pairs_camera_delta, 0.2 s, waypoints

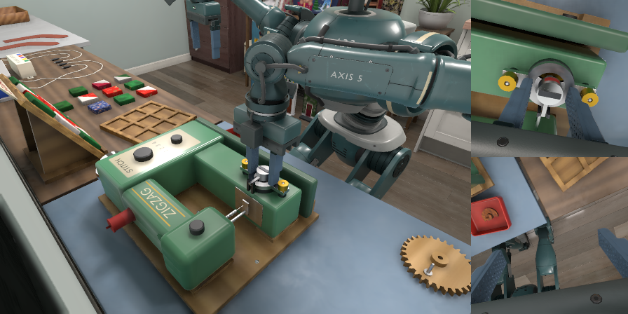R -84 -307 832, 1 81 58, -53 -49 69, 110. L 51 27 547, 1 82 58, 69 41 -59, 41. Base. Camera 471, -1 -81 -58

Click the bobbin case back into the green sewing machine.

R: position x=+0 y=+0 z=+0 | L: position x=+0 y=+0 z=+0 rotation rx=-0.1 ry=-0.1 rz=-0.4 grip=+3 | base forward=-1 left=+0 turn_left=+0.0
